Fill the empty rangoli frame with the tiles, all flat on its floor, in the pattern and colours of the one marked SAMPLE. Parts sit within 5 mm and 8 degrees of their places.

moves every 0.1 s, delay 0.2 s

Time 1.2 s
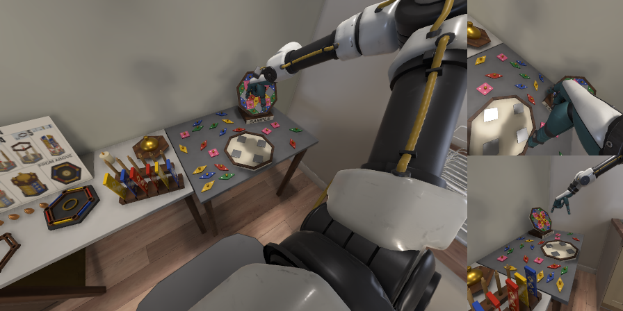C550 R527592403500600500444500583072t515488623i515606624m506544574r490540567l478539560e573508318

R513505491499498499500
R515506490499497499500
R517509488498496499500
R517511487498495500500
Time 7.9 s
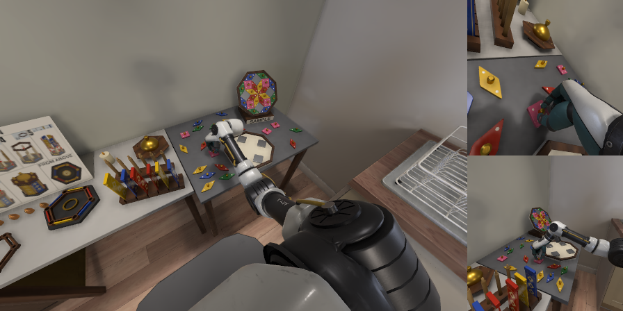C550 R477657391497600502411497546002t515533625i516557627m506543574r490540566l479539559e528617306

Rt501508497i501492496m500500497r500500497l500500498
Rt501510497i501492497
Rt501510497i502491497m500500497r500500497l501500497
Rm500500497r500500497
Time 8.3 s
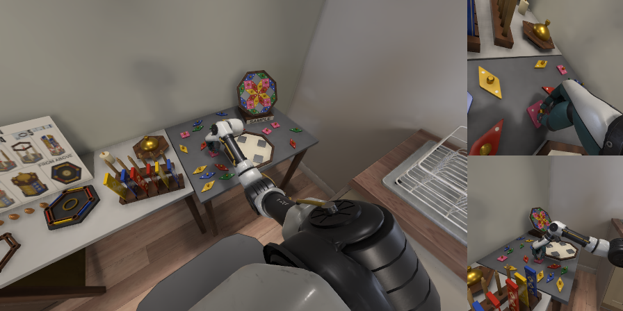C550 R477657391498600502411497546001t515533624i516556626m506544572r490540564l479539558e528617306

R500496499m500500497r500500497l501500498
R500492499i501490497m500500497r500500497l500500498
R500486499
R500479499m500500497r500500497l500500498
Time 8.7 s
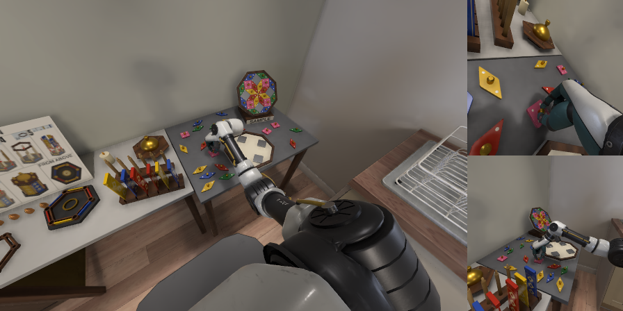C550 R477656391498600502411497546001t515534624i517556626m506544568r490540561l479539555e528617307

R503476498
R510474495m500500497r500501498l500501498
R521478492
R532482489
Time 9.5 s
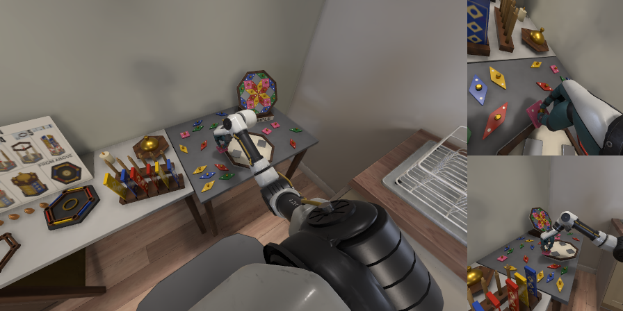C550 R494643386498600501412497547001t515534624i517556626m506545563r490541557l478541552e548618306

R547499485
R543501486499501501500
R536505488
R527509490
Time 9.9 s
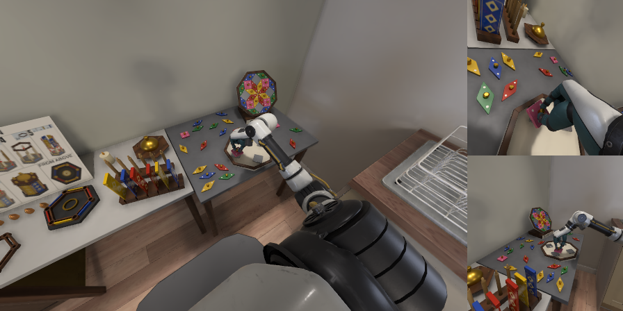C550 R515644380497600502413497549002t515534624i517556626m506545563r490542556l478542551e574612302

R516512494
R506513497
R501510499
R499505499
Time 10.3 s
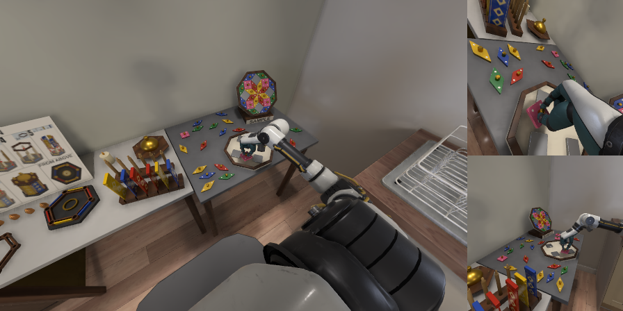C550 R521648378497600501413497549002t515534624i517556626m506545563r490542556l478542551e585606299

hold
hold
hold
R499499499500501499500
R499501499501502499500
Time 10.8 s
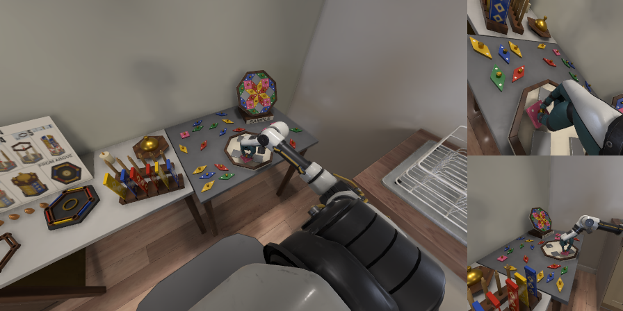C550 R521650378497600501413497549002t515534624i517556626m506545563r490542556l478542551e584607298

R498504499t502509498r500501500
R499507499500501500500
R499507499
R500505499
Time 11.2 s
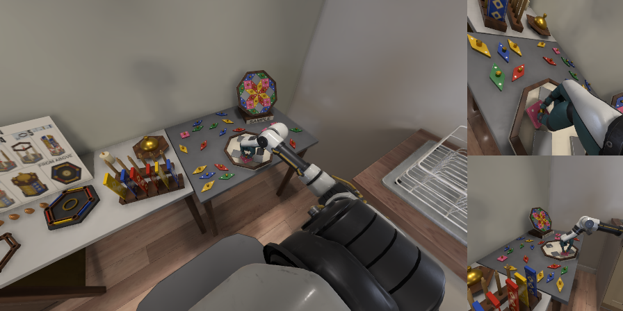C550 R520652378498600501414497551002t515533624i517556626m506545563r490543556l478542551e583609297

R499502499
R499500499
hold
hold
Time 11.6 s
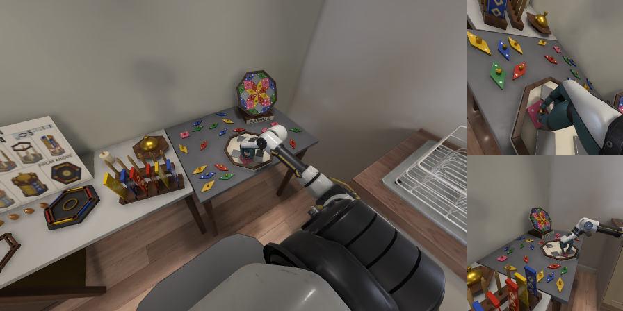C550 R520654378498600501414497551002t515533624i517556626m506545563r490543556l478542551e582610297

hold
hold
R499499500
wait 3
Rt501505499i500495499
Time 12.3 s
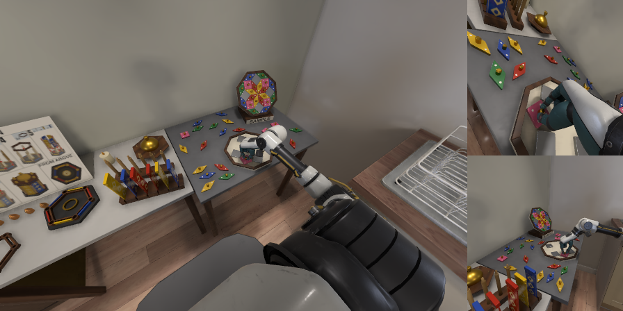C550 R520654378498600501414497551002t515533625i516556626m506545563r490543556l478542551e582610297

R499498499t500501500i500499500
Rt500498500i500502500
Rt500496500i500504500
Rt500490499i499514499m500500502r500499502l500499501
Rt500490500m500499507r500498504l501497503
Rt500496500i499508499m500499505r500499503l500499504
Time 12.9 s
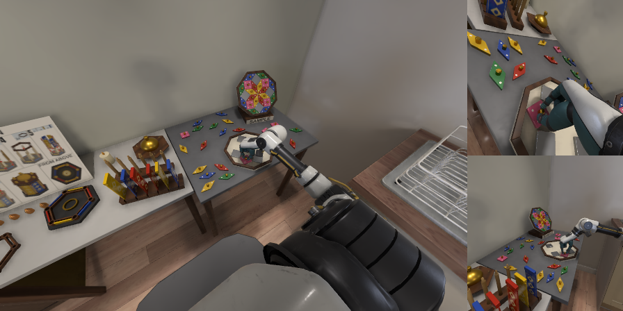C550 R520654378498600501414497551010t515528625i516562626m506545563r490542556l478542551e582610297

Rm500499507r500499506l500499503
Rm500500502l500501504
Rm500500502r500499505l501499504
Rm500500502r500500502l501499504
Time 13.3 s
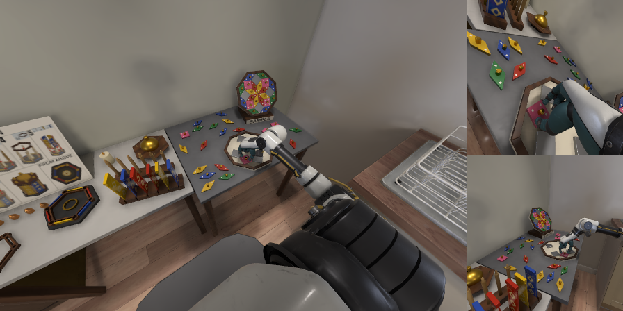C550 R520654378498600501414497551017t515524625i515570625m507543570r490541562l478540555e581610297

Rr500500502
R500496499m500500502
R500493499m500500502
R499488499
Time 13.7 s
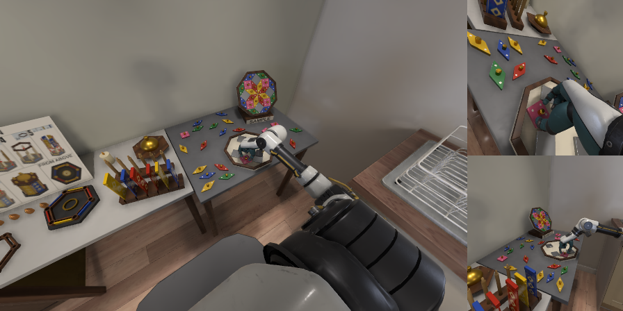C550 R520654378498600501414497551017t515524625i515570625m507543572r490540566l479539559e582610297

R499484499
R496482498500499500500
R490484494500498500500
R480488490500495500500
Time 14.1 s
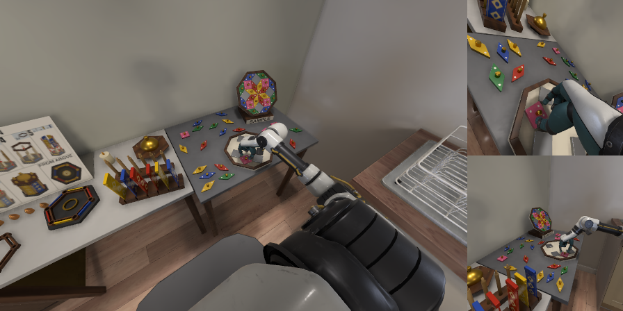C550 R520649378498600502414497551017t515524625i515570625m507543574r490540566l479539559e584608298

R471491485500493500500
R463494482500491500500
R459497479500491500500
R456498478500490500500
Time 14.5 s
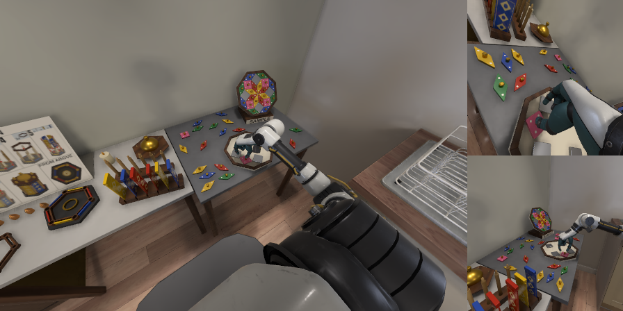C550 R512645374497600501410497545017t515524625i515570625m507543574r490540566l479539559e576613298

R456499478500489500500
R455498478500489500500
R456498477500489500500
R457501478500490500500
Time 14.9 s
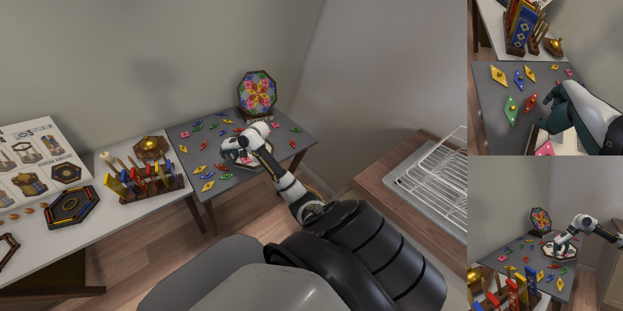C550 R492645364497600501404497529017t515524625i515570625m507543574r490540566l479539559e556624294

R460505480500491500500
R467512483500492500500
R476519486500494500500
R486518491500496500500
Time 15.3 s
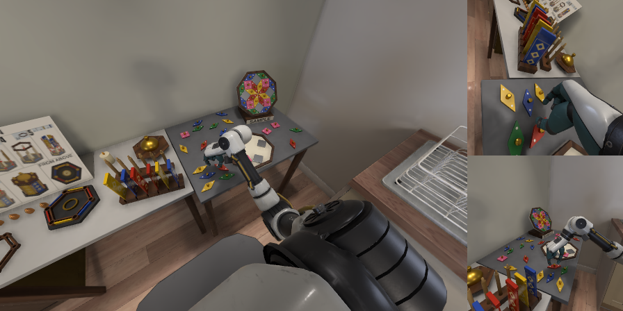C550 R477648356497600500401497517017t515524625i515570625m507543574r490540566l479539560e536628289

R493510495
hold
hold
hold
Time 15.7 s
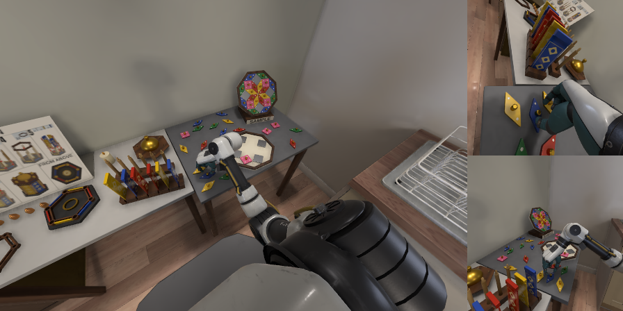C550 R473653354497600500401497513017t515524625i515570625m507543574r490540566l479539560e531629286

R500503499t500506500i500495500
R500507499
R500509499t500505500i500495500
R500507499t499505500i500495500
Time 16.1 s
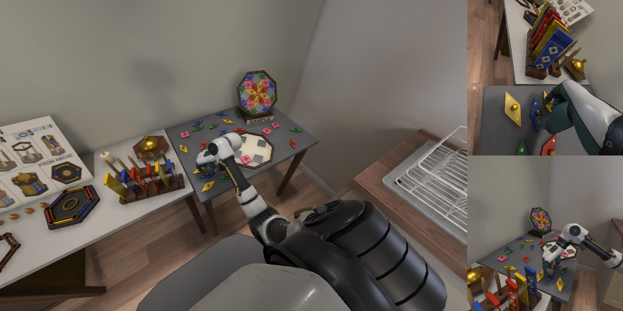C550 R473655354497600500401497513010t515529625i515566625m507543574r490540566l479539560e532629286

R500504498i500495500
Rt500505500i501495500
Rt500505500i500495500
Rt500505500i500495500
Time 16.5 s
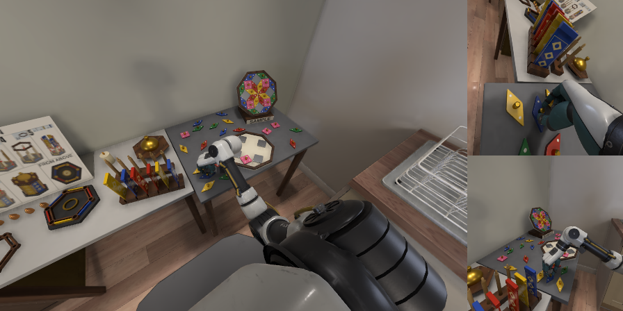C550 R473657354497600500401497513003t515533625i516561626m507543574r490540566l479539560e532630285

Rt500502499i500497499
Rt501507497i501494497m500501499r500500498l500500499
Rt501509497i501491497m500500497r500500497l500500497
Rt501509497i501492497l501500497
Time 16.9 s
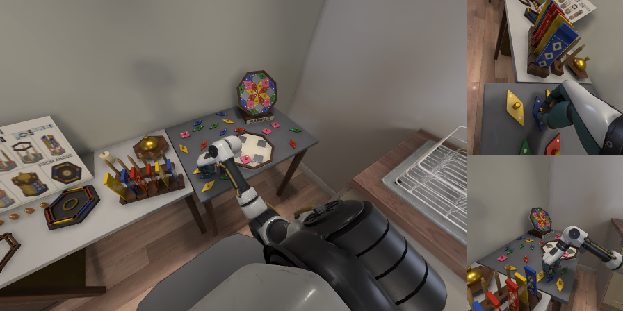C550 R473657354497600500401497513001t515535624i516559625m507544573r490540565l479539559e532630285

Rm500500497r500500497
R499496499m500500497r500500497l501501497
R499493499m500500497
R499487499m500500497r500500497l500500498
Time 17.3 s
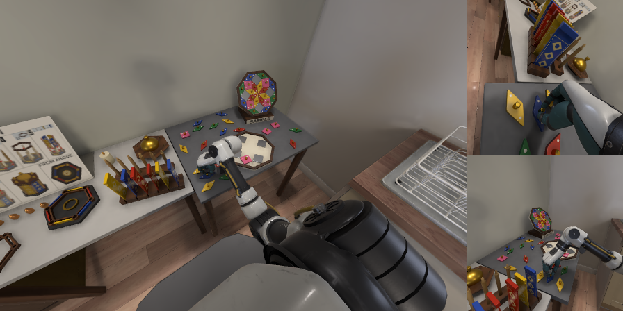C550 R473657354497600500401497513001t515535624i516559625m507544570r490540562l479539556e532630285

R500481499m500500497r500500497l500500498
R504476500500499500500
R511474503500498500500m500500497r499501498l500501498
R522476507500496500500
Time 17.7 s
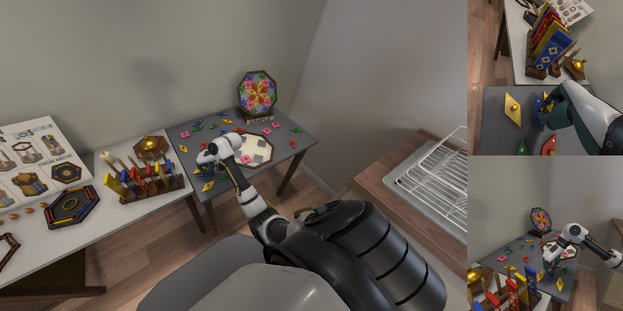C550 R474649354497600500401497512001t515536624i516559625m507544566r491540558l479540553e532629287

R532481511500494500500
R541488513500493500500m500501498r500501499l500501499
R547494515500492500500
R550497516500491500500
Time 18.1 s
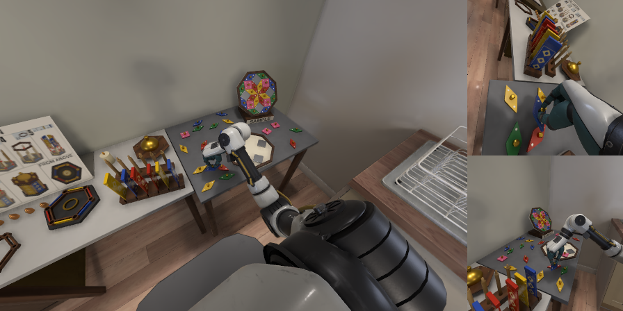C550 R488643359497600500400497504001t515536624i516559625m507544563r490541557l478541551e547625296

R550498517500491500500r500501499
R550498517500491500500
R550498517500491500500
R551498517500491500500
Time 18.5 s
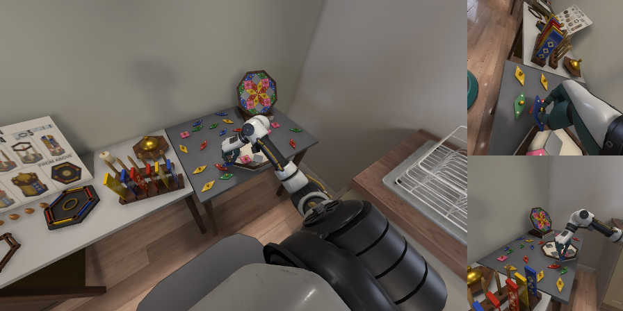C550 R505643366497600500400497493001t515536624i516559625m507545563r490542556l478541551e570613304

R551498517500491500500
R550498517500491500500
R550498517500491500500
R548499516500492500500
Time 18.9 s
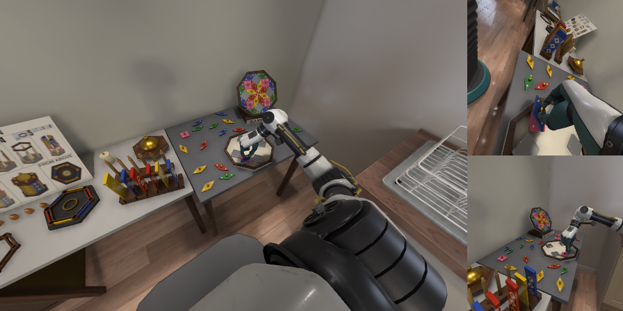C550 R528643374497600499402497479001t515536624i516559625m507545563r490542556l478541551e581600309

R545501514500492499500
R536505512500493499500
R527509509500495499500
R516512504500497500500
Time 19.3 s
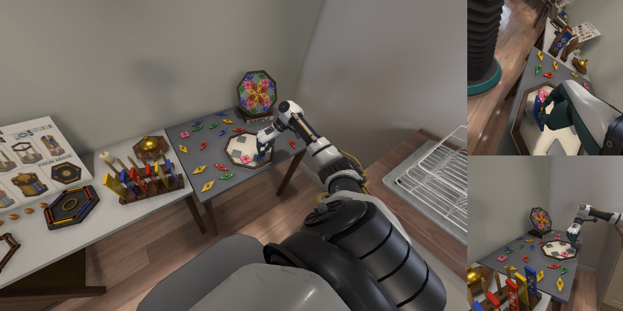C550 R544644380497600499405497470001t515536624i516559625m507545563r490542556l478541551e581595313

R507513500
R501509499
R499503499
hold
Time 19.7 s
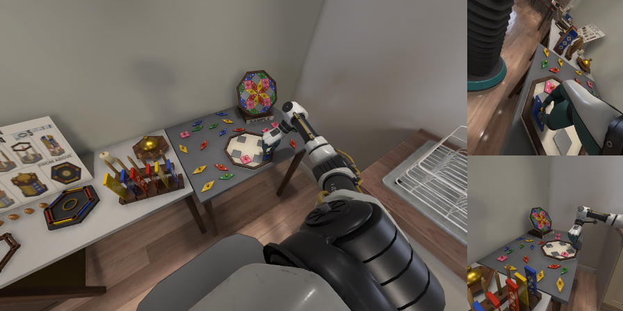C550 R548649381497600499406496467001t515536624i516559625m507545563r490542556l478541551e578596314

hold
R500500498
R500503497500501499500
R500506497
R500507498500501500500
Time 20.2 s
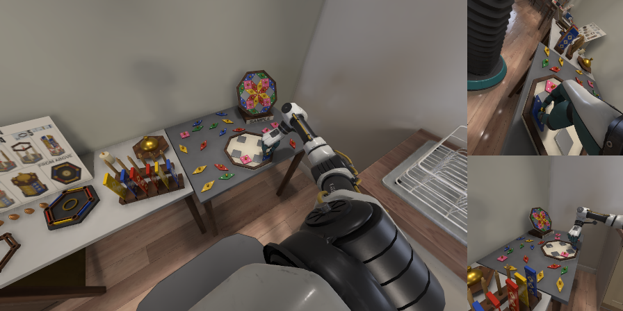C550 R548650381497600499405497468001t515536624i516559625m507545563r490542556l478541551e578597314

R500506499
R500504499
R499502499
hold
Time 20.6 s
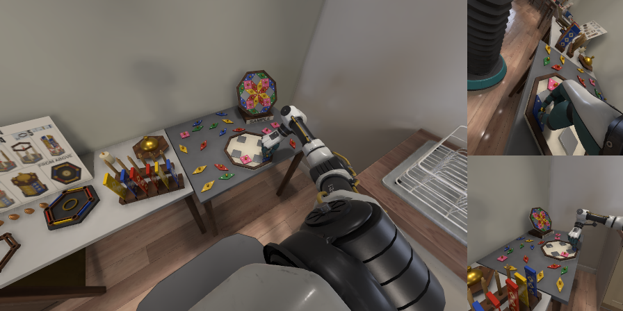C550 R548654381497600499405497469001t515536624i516559625m507545563r490542556l478541551e577598314

hold
R500498498
hold
Rt501504499i501496499
R499498499t500501500i500499500
Rt500498500i500502500
R499498499t500496500i499504500
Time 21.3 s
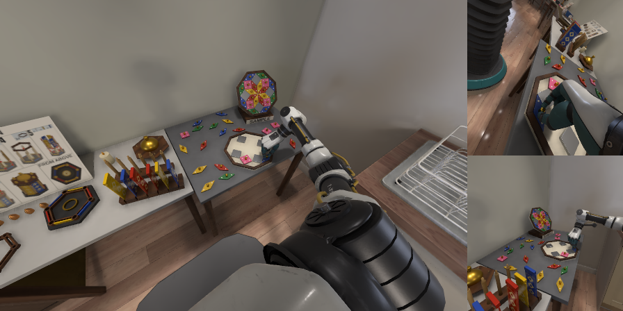C550 R548654381497600499405497469001t515535624i516559625m507545563r490542556l478541551e577598314

R499496499t500490500i499510500m500500502r500499502l500499501
R499493499m500497504r500497503l501497503
R499488499i500505500m499499507r500499506l500498505
R500483498m499500506r500499504
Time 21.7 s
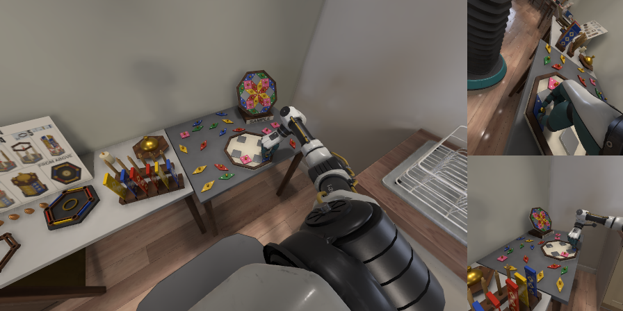C550 R548654381497600499405497469012t515528624i515566625m507545564r490541557l478541552e576598314

R497481496m500500503r500500503l500500502
R489483492m500500502r500500502l501500502
R478487487500501500500m500500502r500500502
R469490481m500500502r500500502
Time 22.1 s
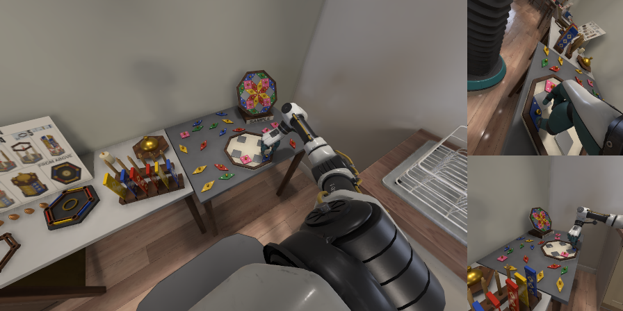C550 R547648381497600499405497469016t515524624i515569625m506543570r490540562l478539556e580596313

R460494476500502500500m500500502r500500502l500500502
R454497472m500500502r500500502
R451498471500502501500
R450498471500502501500m500501502l500500501
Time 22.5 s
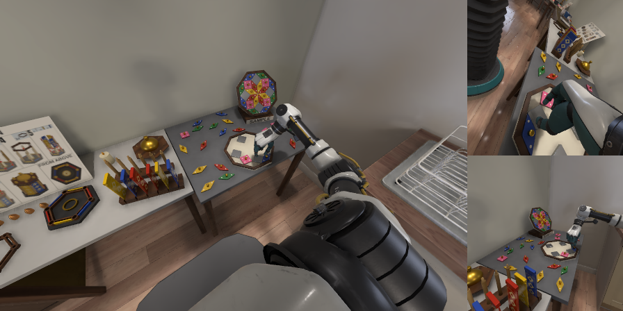C550 R534645373498600499404498470016t515524624i515569625m506543572r490540565l479539558e583599309

R450498471500503501500
R449499470500502500500
R451499471500502500500
R449498471500502500500
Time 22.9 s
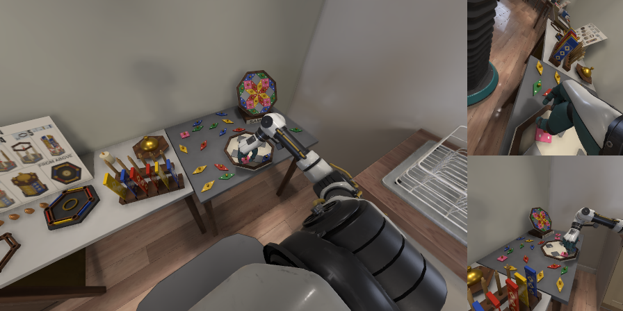C550 R514645362497600499404497473017t515524624i515569625m506543574r490540566l478539559e577609303

R451498472500502500500
R450498471500502500500
R452501472500502500500
R455505474500502500500
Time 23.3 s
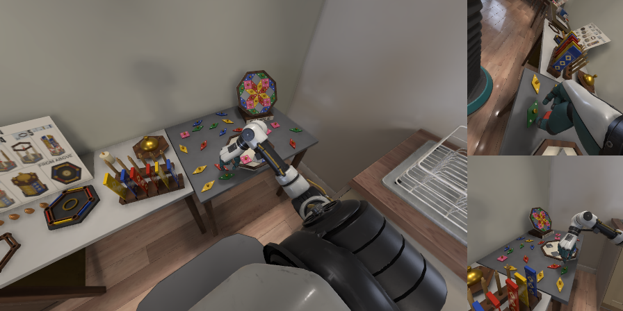C550 R495645350497600499403497476017t515524624i515569625m506544574r490540566l478539560e558623296

R464512479
R473519484501501500500
R484519489
R492510494
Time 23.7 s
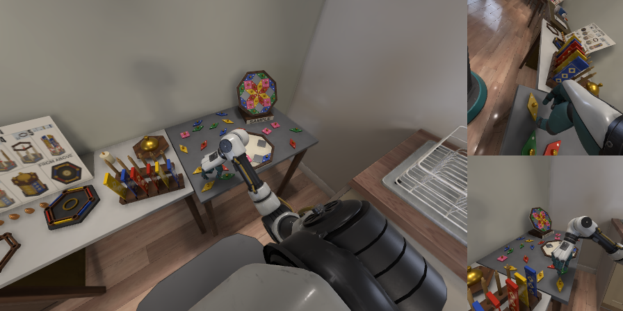C550 R479649341497600499402497478017t515524624i515569625m506544574r490540566l478539560e537630284

R498501498500500500500
hold
hold
R499503499t500505500i500495500
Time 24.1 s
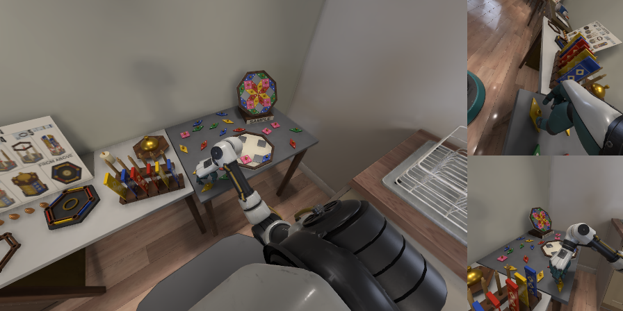C550 R476653339497600499402497479017t515524624i515569625m506544574r490540566l478539560e534631282

R499507499
R500509499t500505500i500495500
R500508499t500505500i500495500
Rt500504500i500495500
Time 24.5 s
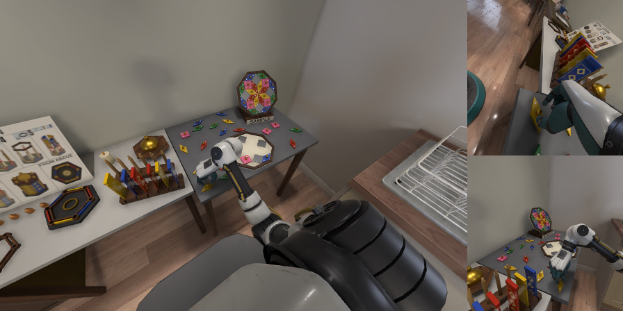C550 R476656339497600499402497479010t515529624i515565626m506544574r490540566l478539560e534631281

Rt500504500i500495500
Rt500505500i501494500
Ri501494500
R500499499t500502499i500497499
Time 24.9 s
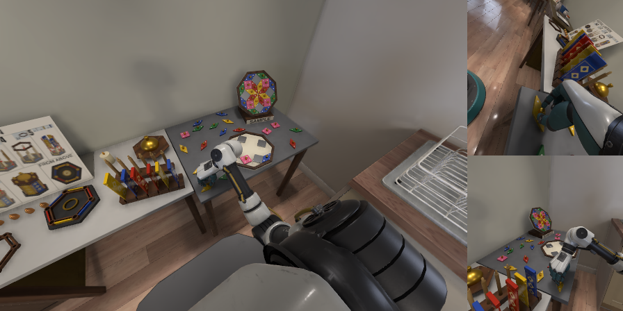C550 R476657339497600499402497479003t515533625i516560626m506544574r490540566l478539560e534631281

Rt501506498i501494498m500500498r500500499l501500499
Rt501509497i501491497m500500497r500500497l501500497
Rm500500497
Rt501510497i502491497m500500497r500500497l501500497
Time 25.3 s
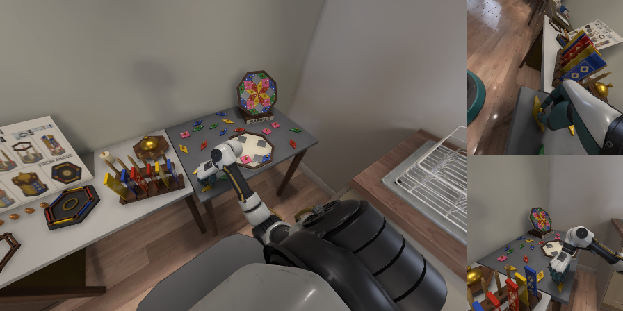C550 R476657339497600499402497479002t515534624i516558626m506544573r490540565l479539559e534631281

R499497499m500500497r500500497l501501497
R499493499m500500497r500500497
R499487499
R500480499m500500497r500500497l500500498
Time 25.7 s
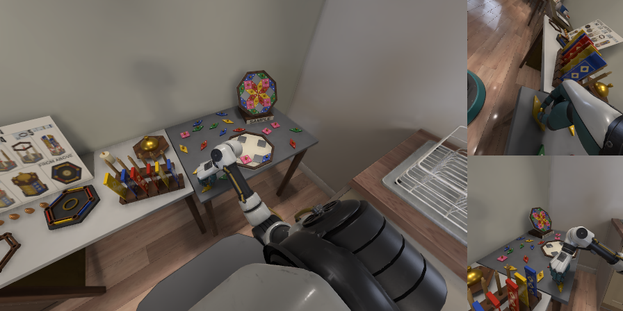C550 R476657339497600499402497479001t515535624i517557626m506544569r490540561l479539555e534631281

R503476502500501500500
R509474508500503500500
R518476517500506500500t502509498m500500497r499501498l500501499
R527481525500509500500
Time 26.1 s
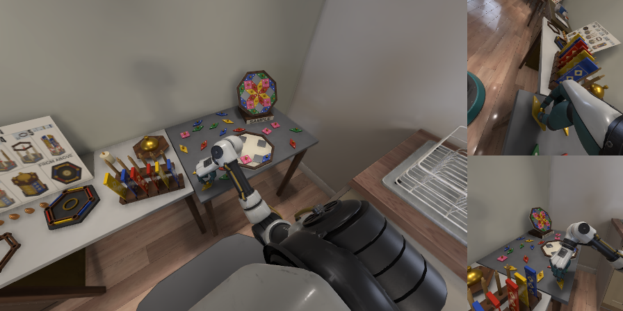C550 R477648341497600500402497480001t515535624i517557626m507544566r491540558l479540553e536630285

R534489531500512500500
R539494535500514500500m500501498r500502499l500501499
R541497538500515500500
R542497539500515500500
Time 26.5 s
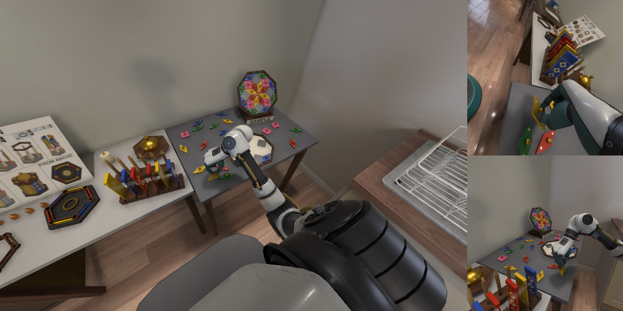C550 R488643351497600500400497493001t515535625i517557626m507544564r490541557l479541552e555624295

R542498540500515500500
R542499539501515500500
R542499539501515500500
R542498539501515500500
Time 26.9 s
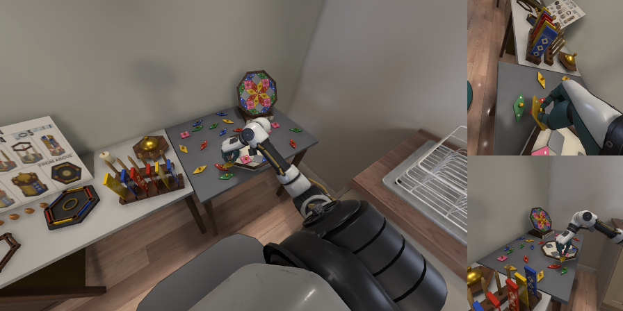C550 R506643369497600500401497516001t515535625i517557626m507545562r490542556l478542551e573613302

R542498540501515500500
R542498540500514500500
R540499537500514500500
R536501534501513500500t503509497r500501500
